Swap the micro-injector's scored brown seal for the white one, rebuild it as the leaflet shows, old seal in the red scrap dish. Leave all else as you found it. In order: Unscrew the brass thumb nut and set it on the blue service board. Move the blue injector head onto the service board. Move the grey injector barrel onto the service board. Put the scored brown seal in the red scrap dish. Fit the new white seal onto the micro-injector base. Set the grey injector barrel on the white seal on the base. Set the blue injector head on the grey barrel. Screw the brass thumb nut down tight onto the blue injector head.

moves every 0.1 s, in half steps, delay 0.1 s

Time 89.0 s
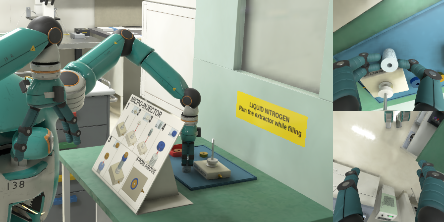C515 R440594518500600500559501581126t500425646i512574647m488574647e391564471 L522666688500600500502500600029t500525629i512478630m488478630e464563704

Lt500497500i500505500m500505500
Lt500501500i500505500m500505500
Li500499500m500505500
Lt500499500i500501500m500499500
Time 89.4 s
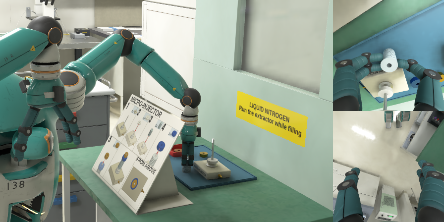C515 R440594518500600500559500581126t500425646i512574647m488574647e391564471 L522666688500600500502500600025t500525630i512482631m488483631e464563704

Lt500496499i500501499m500500499
Lt500494498i500503499m500501499
Lt500496499i500502499m500501499
Li500503499m500502499
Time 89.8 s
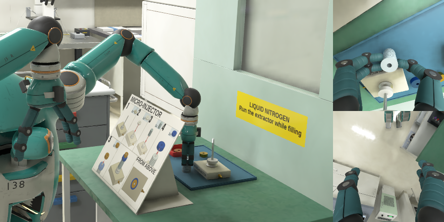C515 R440594518500600500559501581126t500425646i512574647m488574647e391564471 L522666689500600500502500600024t500523629i512482631m488483630e464563704

Lt500497499
Lm500503499
Lt500495499i500505499m500504499
L500496500
L500488500t500495498i500505498
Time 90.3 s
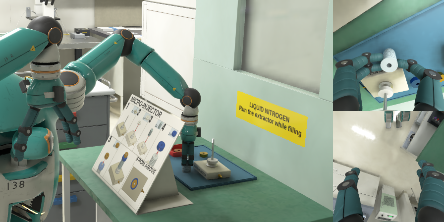C515 R440594518500600500559501581126t500425646i512574647m488574647e391564471 L522665688500600500502500600023t500523630i512482631m488483631e463563704

L500474500m500504498
L502458500e478498511
L506438501
L512420500
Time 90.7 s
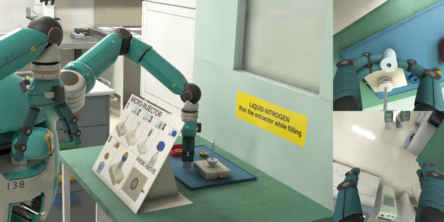C515 R440593518500600500559501581126t500425646i512574647m488574647e391564471 L523659688500600500502500600023t500523629i512482631m488483631e459562706

L522408500
L535406497t500495498i500506497m500505498
L549414496
L566426494
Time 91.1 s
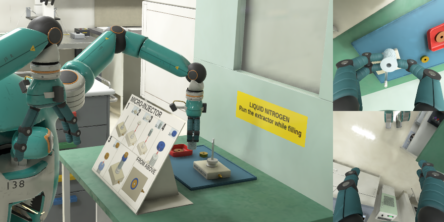C515 R440594518500600500559501581126t500425646i512574647m488574647e391564471 L529639688500600500502500600023t500523629i512482631m488483631e459561705

L578446494
L584470493
L574492494500500500500
L553506496
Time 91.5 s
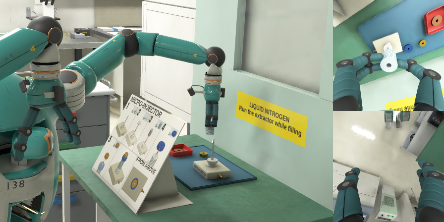C515 R441594518500600500559501581126t500425646i512574647m488574647e391564471 L547630687500600500502500600023t500523629i512482631m488483631e474565698

L531508499
hold
L502502500
hold
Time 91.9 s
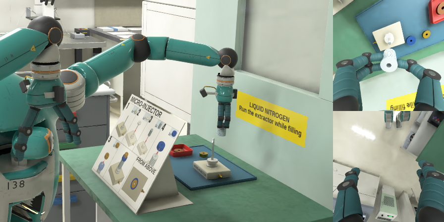C515 R440594518500600500559501581126t500425646i512574647m488574647e391564471 L551631687500600500502500600023t500523629i512482631m488483631e477566696

hold
L484502499496500499500
L471504502494500501500
L469508503494498501500
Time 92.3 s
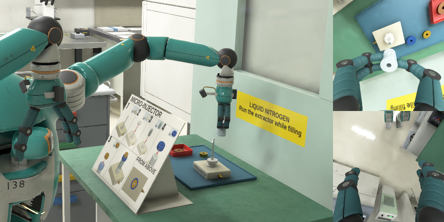C515 R441594518500600500559501581126t500425646i512574647m488574647e391564471 L549631687500600499502501600023t500523629i512482631m488483631e474565698

L476512500494500501500
L486512500
L496510499
L500510502
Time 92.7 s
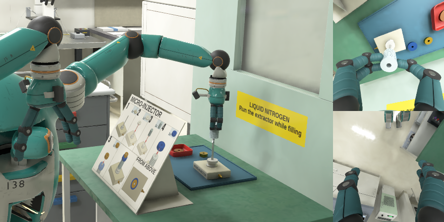C515 R440594518500600500559500581126t500425646i512574647m488574647e391564471 L545634687500600495502505600023t500523629i512482631m488483631e472564700

L502514502
L500526500
L500538500
L500548498
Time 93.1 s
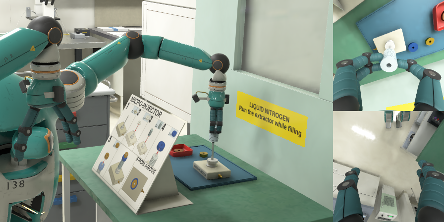C515 R440594518500600500559500581126t500425646i512574647m488574647e391564471 L545638687500600495502505600023t500523629i512482631m488483631e473565699

L500556498
L502554500
L502548500
L500536500
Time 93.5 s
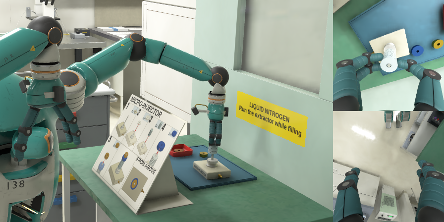C515 R440594518500600500559500581126t500425646i512574647m488574647e391564471 L545649687499600495502505600023t500522629i512482631m488483631e475567698

L500522500
L502510500
hold
hold
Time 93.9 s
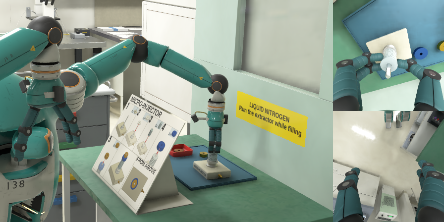C515 R440594518500600500559500581126t500425646i512574647m488574647e391564471 L545653687500600495502505600023t500523629i512482631m488483631e476567698

hold
Lt500497499i500505497m500504498
Lt500499500i500502499m500501499
Lt500501500i500499500m500499500
Lt500502500i500498500m500497500
Lt500503500i500496500m500496500
Lt500505500i500495500m500495500
Lt500507500i500490500m500491500
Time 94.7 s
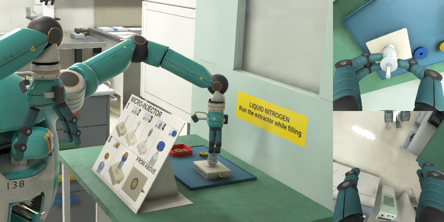C515 R440594518500600500559501581126t500425646i512574647m488574647e391564471 L545653687500600495502505600028t500525629i512479631m488480631e476567697

Lt500504500i500493500
Lt500501500
hold
hold
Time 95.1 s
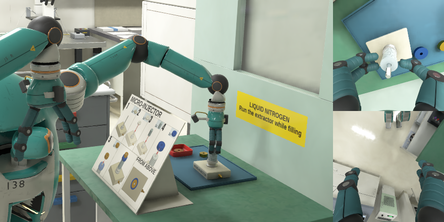C515 R440594518500600500559501581126t500425646i512574647m488574647e391564471 L545653687500600495502505600040t500529629i512472631m488472631e476567697

hold
L500496500
L498480500502500500500
L498458500504500499500t500503500i500498499m500497500
L500438500506500499500t500504500i500496499m500496499
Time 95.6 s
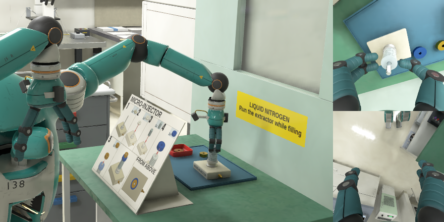C515 R440594518500600500559501581126t500425646i512574647m488574647e391564471 L545647687500600497502503600042t500530629i512471631m488471631e475566698

L500432502506504499500m500496500
L501446516504522501500e489500508
L503466533502544500500i500499500
L506486552500562500500
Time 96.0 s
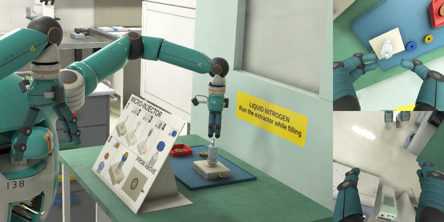C515 R440594518500600500559500581126t500425646i512574647m488574647e390564471 L545637692500600500524500597048t500533629i512468630m488468631e472565700

L504502565500574500500
L505516568500578500500
L504530563500578500500
L504546553500580500500
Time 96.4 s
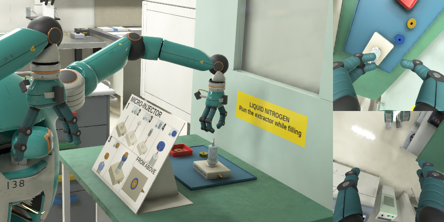C515 R440594518500600500559500581126t500425646i512574647m488574647e390564471 L546642706500600500573500568048t500533629i512468630m488468631e473566699

L505556545500580500500
L505562533500580500500
L504566525500580498500
L501568516500576498500
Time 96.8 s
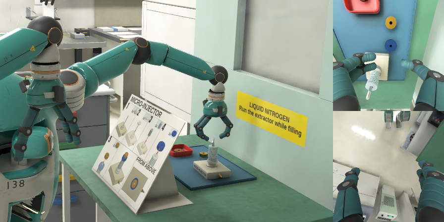C515 R440594518500600500559500581126t500425646i512574647m488574647e390564471 L547655713500600500599500516048t500533629i512468630m488468631e478570697

L500564510500568500500
L501548504500554500500
L502532500500536498500
L500516500500518498500
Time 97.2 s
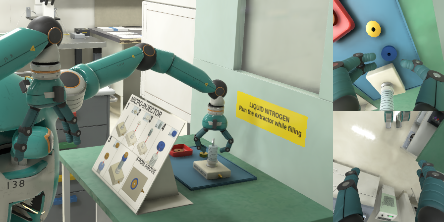C515 R441594518500600500559500581126t500425646i512574647m488574647e390564471 L547664714500600500599500484048t500533629i512468630m488468631e482574695

hold
hold
L502512500
L504526499
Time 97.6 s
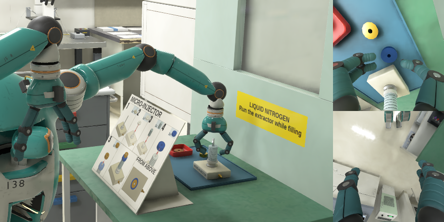C515 R440594518500600500559500581126t500425646i512574647m488574647e390564471 L547666714500600500598500481048t500533629i512468630m488468631e483574694

L502534498
L502532498
L500526500
L500518498
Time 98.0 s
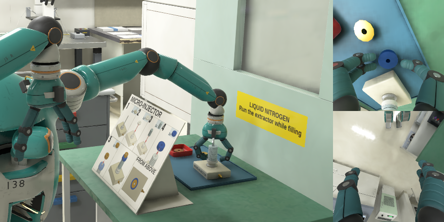C515 R440594518500600500559500581126t500425646i512574647m488574647e390564471 L547672714500600500598500481048t500533629i512468630m488468631e485578693

L500508500
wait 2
Lt500496500i500504500m500504500
Li500505500m500505500
Lt500496500
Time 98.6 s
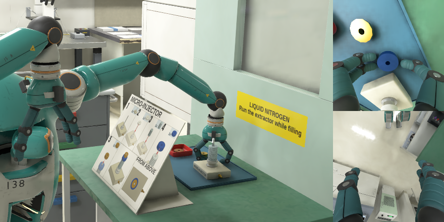C515 R440594518500600500559500581126t500425646i512574647m488574647e390564471 L547673714500600500598500481045t500532629i512469630m488469631e486578693

Lt500494500i500505500m500505500
Li500505500m500505500
Li500505500m500505500
Lt500502500i500500501m500501500
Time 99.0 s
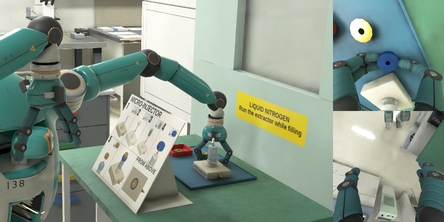C515 R440594518500600500559500581126t500425646i512574647m488574647e390564471 L547673714500600500598500481035t500527630i512475631m488475631e486578693

Lt500500499i500501499m500501499
Lt500498498i500502498m500502498
Lt500495498i500503498m500503498
Lm500503499
Lt500495499i500504500m500504500
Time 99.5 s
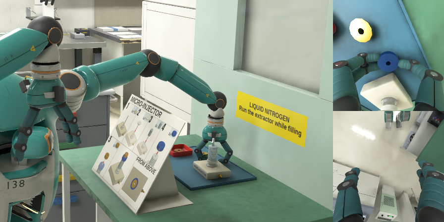C515 R440594518500600500559501581126t500425646i512574647m488574647e390564471 L547673714500600500598500481034t500526629i512475630m488475630e486578693

hold
Li500504499m500504499
Lt500495498i500505498m500505498
hold
L500492500
